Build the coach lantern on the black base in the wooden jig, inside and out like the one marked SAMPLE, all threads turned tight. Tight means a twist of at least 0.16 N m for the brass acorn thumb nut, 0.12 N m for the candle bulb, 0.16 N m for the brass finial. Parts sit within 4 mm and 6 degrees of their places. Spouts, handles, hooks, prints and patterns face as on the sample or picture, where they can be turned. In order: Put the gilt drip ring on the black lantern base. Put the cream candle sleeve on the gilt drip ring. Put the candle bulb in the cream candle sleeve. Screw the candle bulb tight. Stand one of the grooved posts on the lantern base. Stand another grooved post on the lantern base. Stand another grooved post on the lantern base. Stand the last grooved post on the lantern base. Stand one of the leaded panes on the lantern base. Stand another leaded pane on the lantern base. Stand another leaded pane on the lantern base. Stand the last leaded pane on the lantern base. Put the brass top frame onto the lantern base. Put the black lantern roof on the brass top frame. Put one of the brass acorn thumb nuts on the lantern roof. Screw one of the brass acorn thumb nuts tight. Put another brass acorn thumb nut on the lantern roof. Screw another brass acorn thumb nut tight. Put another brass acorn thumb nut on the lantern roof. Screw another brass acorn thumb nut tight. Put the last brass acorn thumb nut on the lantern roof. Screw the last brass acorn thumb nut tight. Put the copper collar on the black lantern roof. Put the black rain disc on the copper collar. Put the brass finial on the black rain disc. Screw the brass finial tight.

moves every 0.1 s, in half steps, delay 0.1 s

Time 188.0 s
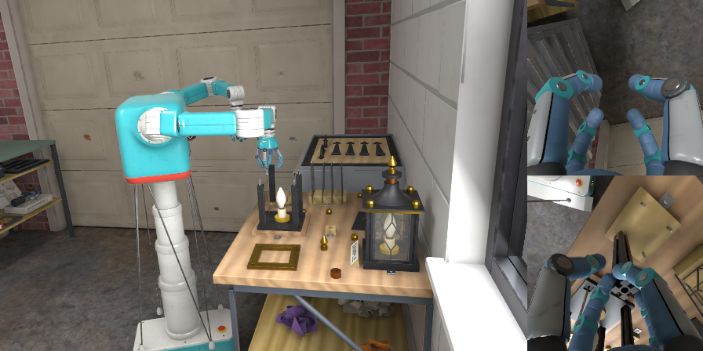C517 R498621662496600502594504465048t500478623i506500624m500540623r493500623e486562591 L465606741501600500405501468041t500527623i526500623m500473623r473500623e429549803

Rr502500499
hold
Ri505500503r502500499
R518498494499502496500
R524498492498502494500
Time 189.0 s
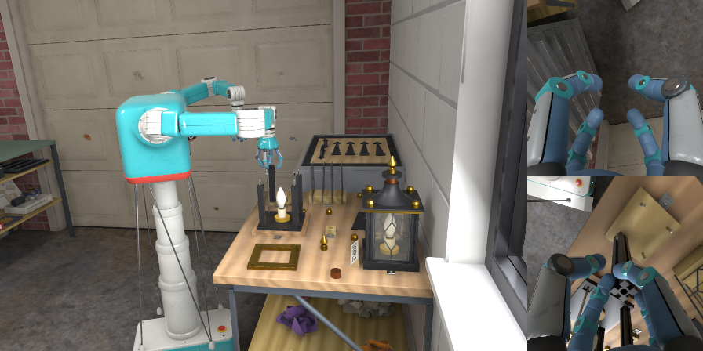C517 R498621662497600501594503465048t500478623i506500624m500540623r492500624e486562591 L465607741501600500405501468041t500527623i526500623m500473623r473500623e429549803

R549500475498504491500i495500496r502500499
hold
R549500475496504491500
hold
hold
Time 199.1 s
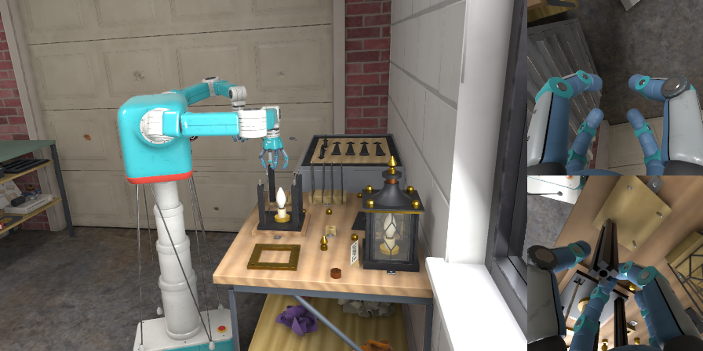C517 R504621659501600500593499463066t500461623i506500623m500540623r493500623e486561590 L466607741500600500405500468041t500527623i526500623m500473623r473500623e429549803

R473498511
R468496511
R465496514r500500499
R462496516
R458496517
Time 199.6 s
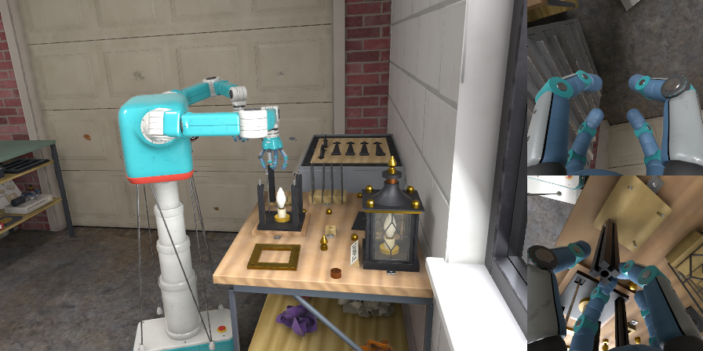C517 R503621659502600500593498463066t500461623i507500623m500540623r494500623e486561590 L467607741500600500405500468041t500527623i526500623m500473623r473500623e429549804

R458496517i499500500r500500501
R458496517r500500502
hold
Rr499500502
Ri498500500r498500501
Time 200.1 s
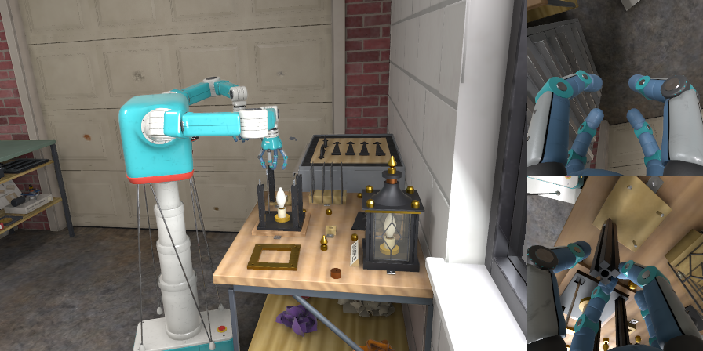C517 R503621659503600499593497462066t500461623i507500624m500540623r494500623e486561590 L467607740500600500405500468041t500527623i526500623m500473623r473500623e429549804

Ri497500499r497500501
hold
hold
hold
hold
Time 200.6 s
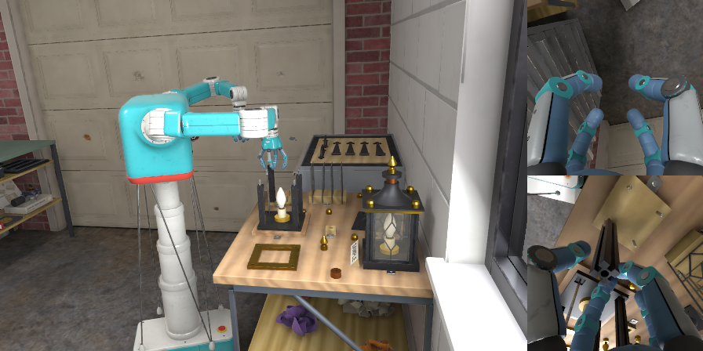C517 R503621659503600499593497462066t500461623i507500624m500540623r494500624e486561590 L467607740500600500405500468041t500527623i526500623m500473623r473500623e429549804

hold
hold
hold
hold
hold
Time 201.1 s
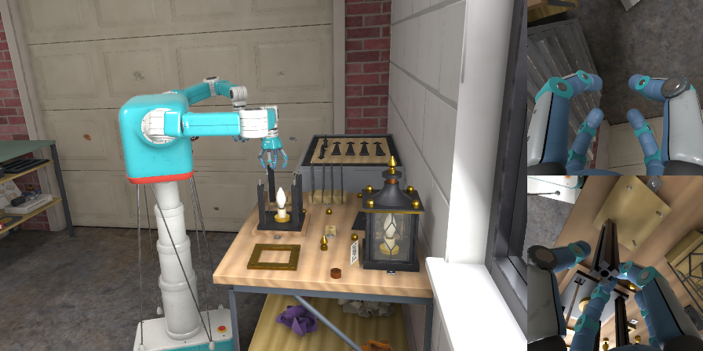C517 R503621659503600499593497462066t500461623i507500624m500540623r494500624e486561590 L467607740500600500405500468041t500527623i526500623m500473623r473500623e429549804

hold
hold
hold
hold
hold
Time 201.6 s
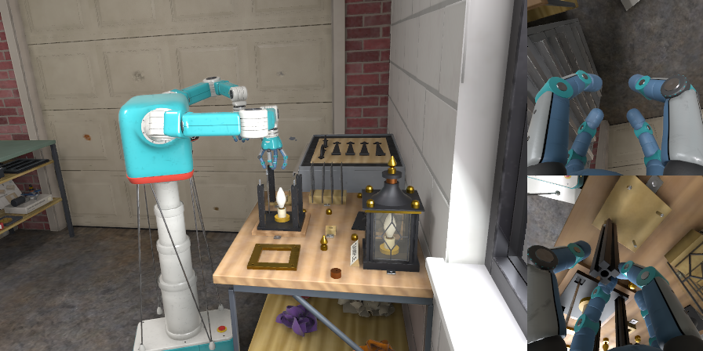C517 R503621659503600499593497462066t500461623i507500624m500540623r494500624e486561590 L467607740500600500405500468041t500527623i526500623m500473623r473500623e429549804

hold
hold
hold
hold
R456498518
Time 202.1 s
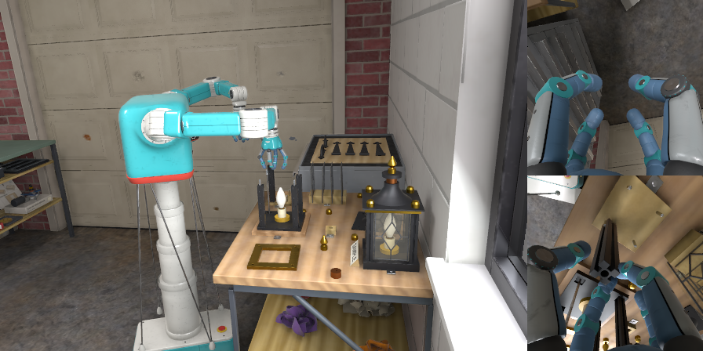C517 R503621659503600499593497462066t500461623i507500624m500540623r494500624e486561590 L467607740500600500405500468041t500527623i526500623m500473623r473500623e429549804

R452496519
R449496522
R447496523
hold
hold
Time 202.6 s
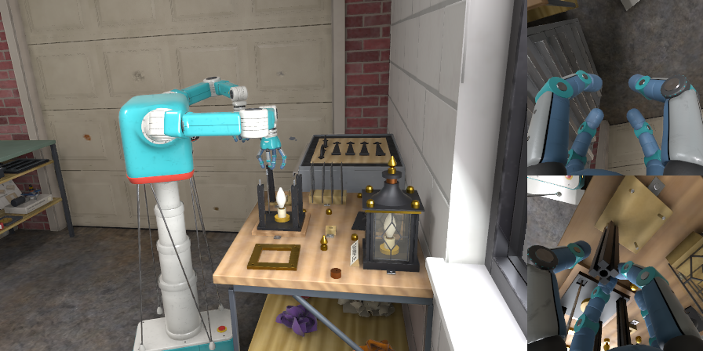C517 R502621660503600499593497462066t500461623i506500624m500540623r493500624e486561590 L467607740500600500405500468041t500527623i526500623m500473623r473500623e429549804

hold
hold
R452496519
R447496520
hold
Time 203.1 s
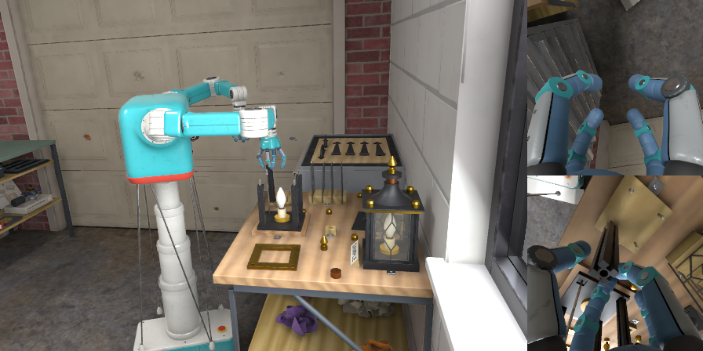C517 R502621660503600499592497462066t500461623i506500624m500540623r493500624e486561590 L467607740500600500405500468041t500527623i526500623m500473623r473500623e429549804

R447496520
hold
hold
R450496523502494509500
R452496526502490509500
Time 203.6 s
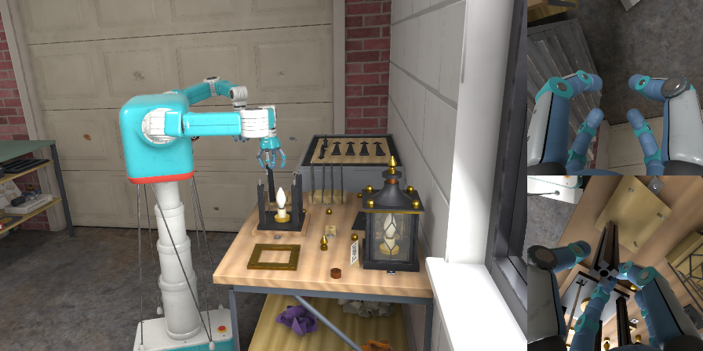C517 R502621660504600499592496462066t500461623i507500624m500540623r493500624e486561590 L467607740500600500405500468041t500527623i526500623m500473623r473500623e429549804

R453494528503488508500
R455494530504488509500i501500500r501500499
Ri503500500r502500497
Ri505500500r503500497
Ri507500501r505500496
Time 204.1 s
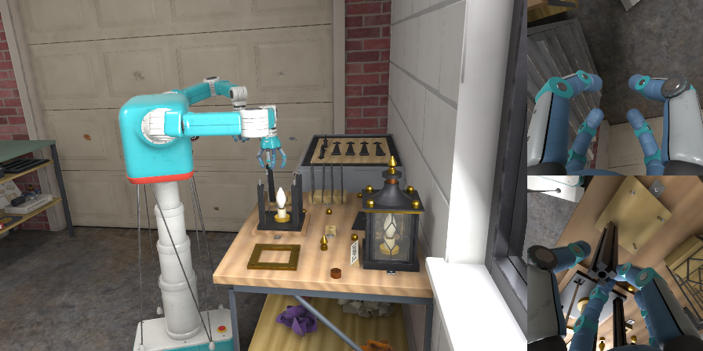C517 R502621661503600498594497466066t500461623i504500622m500540623r491500624e486561592 L467607740500600500405500468041t500527623i526500623m500473623r473500623e429549804

Ri509500502r507500496
Ri510500503r508500496
R453492524505496506500
R450492520505500506500
R451492518503504508500
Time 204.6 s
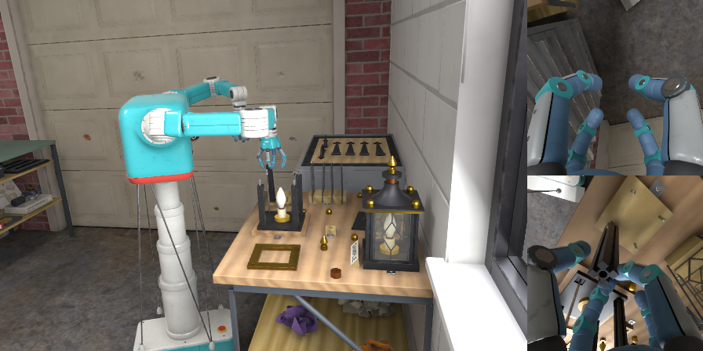C517 R502621660503600499594497465066t500461623i507500622m500540623r493500622e486561591 L467607740500600500405500468041t500527623i526500623m500473623r473500623e429549804

R449492516503506508500i498500501r499500501
R450492513503504508500i493500499r497500503
R448492512503502508500i493500499r495500504
R448494512502500506500i493500499r492500505
Ri491500498r488500505
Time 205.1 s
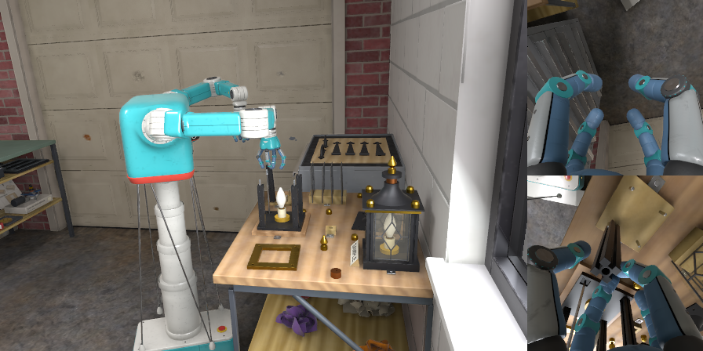C517 R501621659503600499591497458066t500461623i509500624m500540623r497500622e486561589 L467607741500600500405500468041t500527623i526500623m500473623r473500623e429549804

Ri490500496r488500504
hold
hold
R457494513502494509500
R465496514502490509500
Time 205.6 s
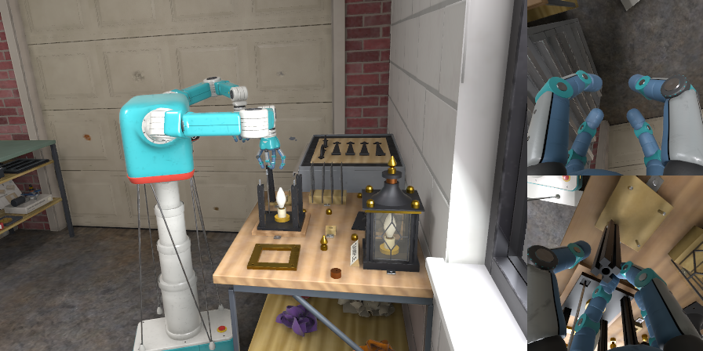C517 R501621659504600499590496458066t500461623i507500625m500540623r497500622e486561589 L467607741500600500405500468041t500527623i526500623m500473623r473500623e429549804

R472496513500490507500
R477498513500490507500
R478498511i503500499r499500500
Ri507500501
Ri507500501r502500499
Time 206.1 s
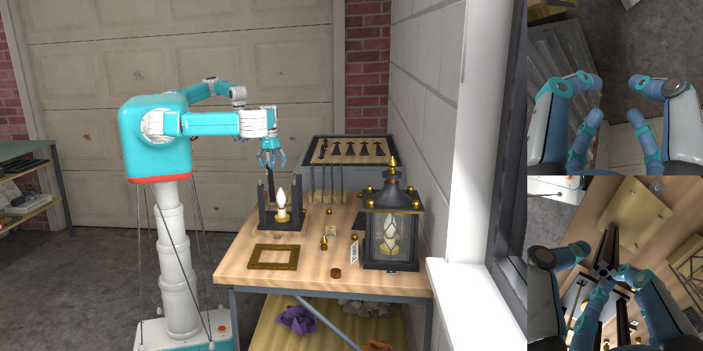C517 R502621660502600500593498463066t500461623i504500623m500540623r492500624e486561590 L466607741500600500405500468041t500527623i526500623m500473623r473500623e429549804

Ri507500500
Ri508500501
R482496509
R486496508
R490494507
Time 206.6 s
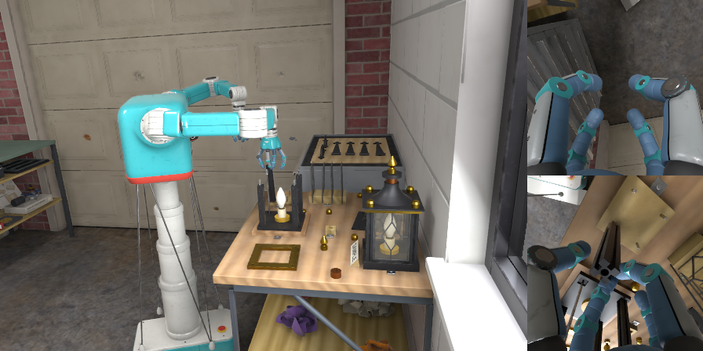C517 R502621660501600499593499463066t500461623i508500622m500540623r494500623e486561590 L466607741500600500405500468041t500527623i526500623m500473623r473500623e429549804

R494496505
R494496505i493500499r498500501
Rr497500501
hold
Ri493500499r498500501
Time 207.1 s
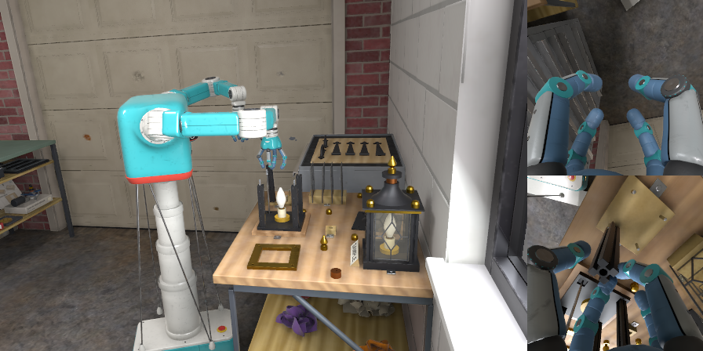C517 R502621660500600500593500463066t500461623i507500622m500540623r493500623e486561590 L466607741500600500405500468041t500527623i526500623m500473623r473500623e429549804

R493496500i493500499
R496496498i495500499r501500500
R500498497
R505498496
R506498495i504500500r502500499
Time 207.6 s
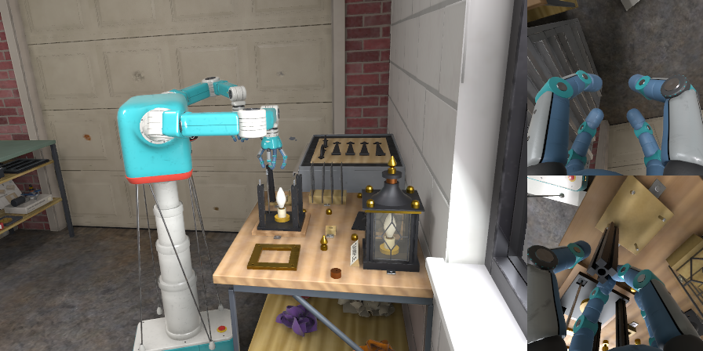C517 R503620660500600500593500464066t500461623i503500623m500540623r492500624e486562590 L466607741500600500405500468041t500527623i526500623m500473623r473500623e429549803

R505498496
hold
hold
hold
R505496496
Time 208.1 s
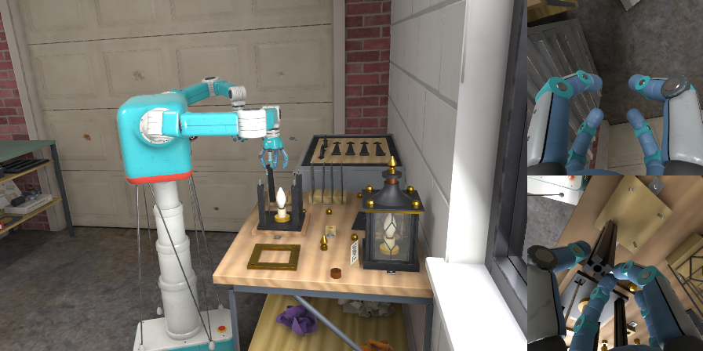C517 R504621659500600500593500464066t500461623i507500623m500540623r493500623e486562590 L466607741500600500405500468041t500527623i526500623m500473623r473500623e429549803

R509496496
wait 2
Rt500503500
Rt500504500
R502498499t500506500
R505498496t500507500
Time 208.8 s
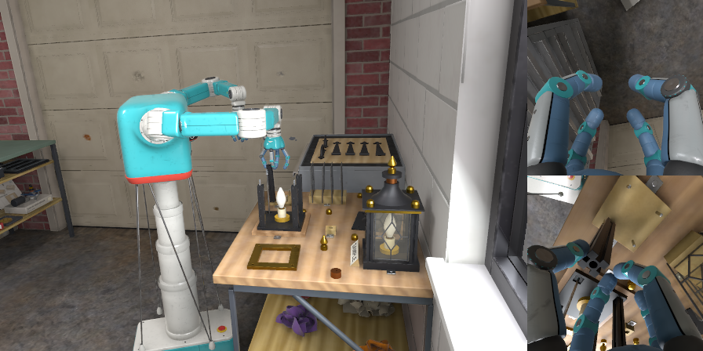C517 R505620659500600500593500464067t500459623i507500623m500540623r493500623e486562590 L466607741500600500405500468041t500527623i526500623m500473623r473500623e429549803

R508498494t500508499
hold
Rt500510498
R505498496t500512497
Rt500513496
Rt500514495
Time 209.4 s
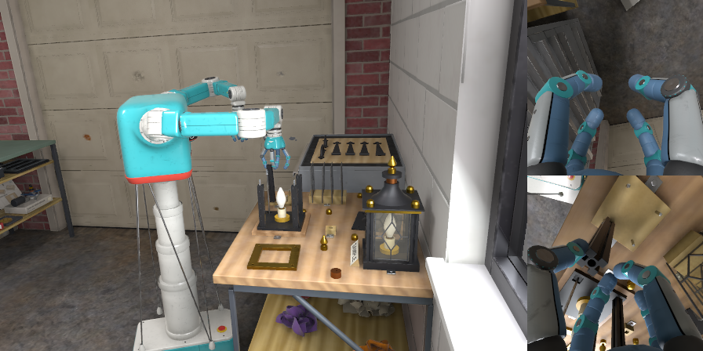C517 R505620659499600500593501464068t500459624i507500623m500540623r493500623e486562590 L466607741500600500405500468041t500527623i526500623m500473623r473500623e429549803

R511498494t500515495
R514496492
R514496492t500516497
Rt500518497
Rt500521498
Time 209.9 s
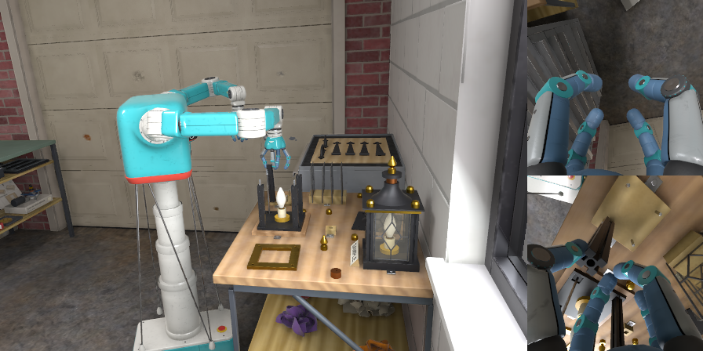C517 R506621659499600500593501464068t500458622i507500623m500540623r493500623e486562590 L465607741500600500405500468041t500527623i526500623m500473623r473500623e429549803

Rt500522497
Rt500523497
R518498491t500524495
R524498489t500524493
Rt500525491
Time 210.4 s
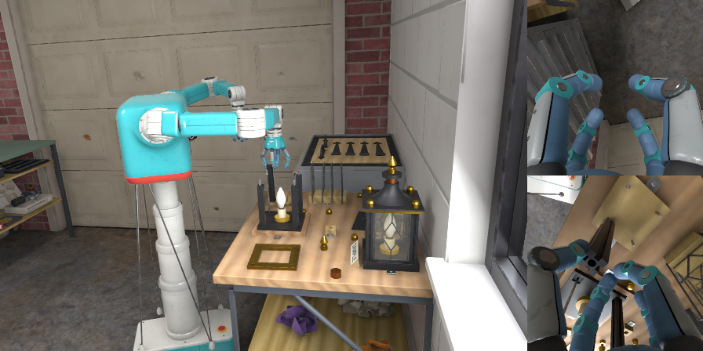C517 R506620659499600500593501464067t500459625i507500623m500540623r493500623e486562590 L465607741500600500405500468041t500527623i526500623m500473623r473500623e429549803

R522500489t500523492
hold
Rt500525491
Rt500528491
R523496487t500530490
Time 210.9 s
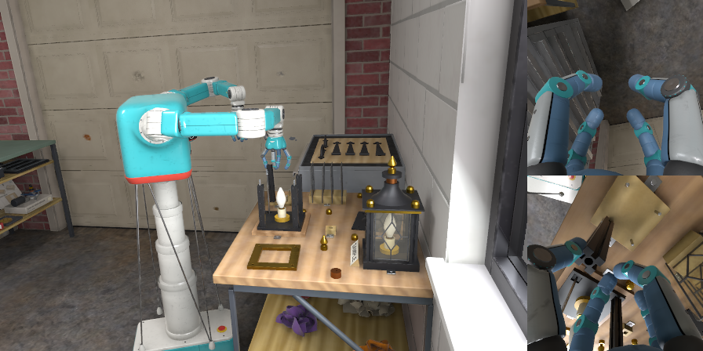C517 R506621659499600501593501464070t500457623i507500623m500540623r493500623e486562590 L465607741500600500405500468041t500527623i526500623m500473623r473500623e429549803

R529496485t500531489
hold
hold
Rt500531489
Rt500531490
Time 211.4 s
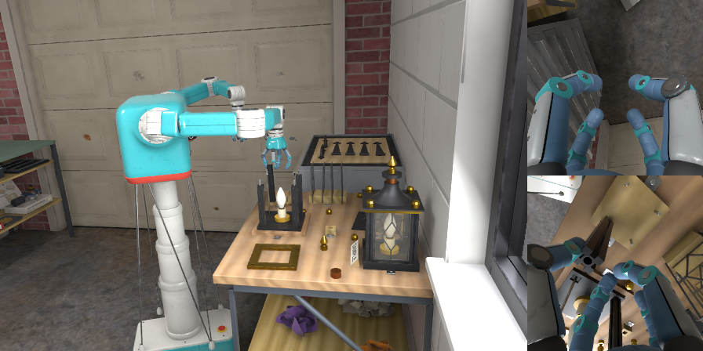C517 R507621658498600501594502465070t500456623i507500623m500540623r493500623e486562590 L465607741501600500405500468041t500527623i526500623m500473623r473500623e429549803

R528496487
R532496483t500530491
R537496482
R537496482t500530491
Rt500531492
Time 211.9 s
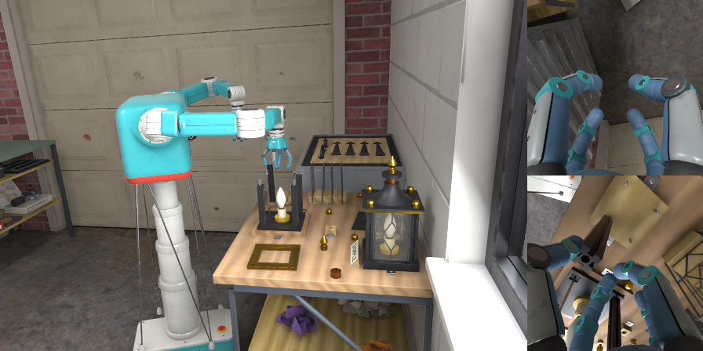C517 R508621658498600501594502465074t500453623i507500623m500540623r493500623e486562590 L465607741501600500405501468041t500527623i526500623m500473623r473500623e429549803

hold
hold
R535496483
R540496480
R538496481
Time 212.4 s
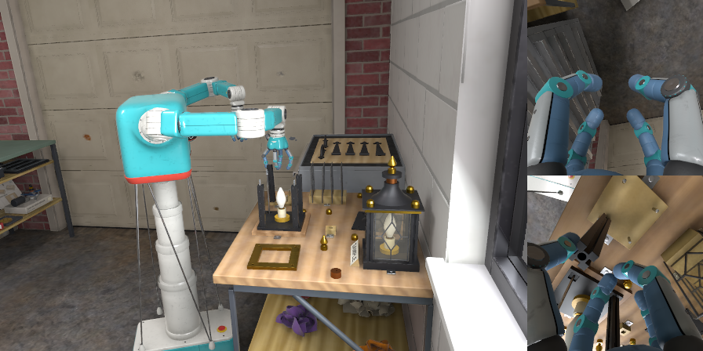C517 R508621658498600500594502465077t500449622i507500623m500540623r493500623e486562590 L465607741501600500405501468041t500527623i526500623m500473623r473500623e429549803

hold
hold
R520496487
R510496493
R498496497
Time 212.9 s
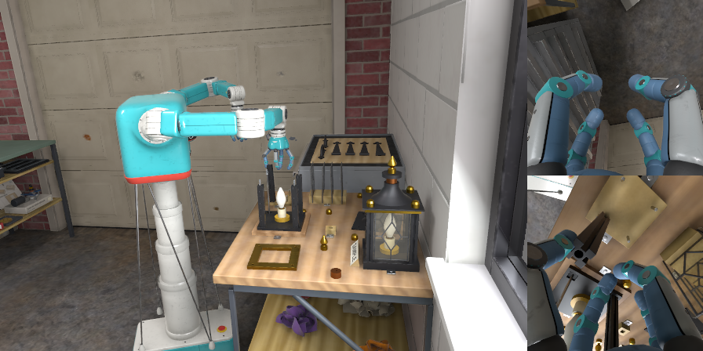C517 R509621658499600500594501465079t500448622i507500623m500540623r493500623e486562590 L465607741501600500405501468041t500527623i526500623m500473623r473500623e429549803

R490496500t500532492
R487496502
R487496502t500524492
R493494500t500522492
hold
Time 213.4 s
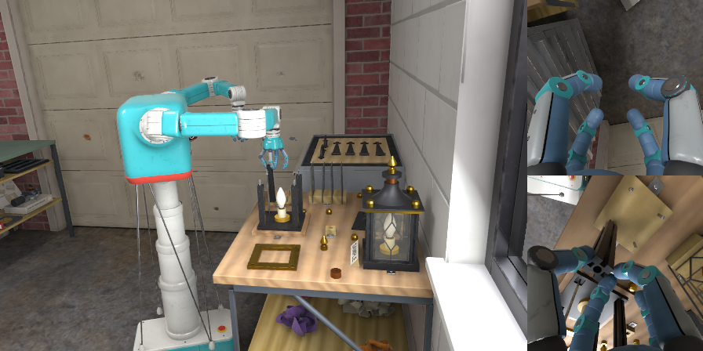C517 R503621660500600500593500464059t500467620i507500623m500540623r493500623e486562590 L466607741500600500405500468041t500527623i526500623m500473623r473500623e429549803

hold
Ri499500500
Rt500501500i507500500r493500500
Rt500501500
Rt500501500i507500500r493500500
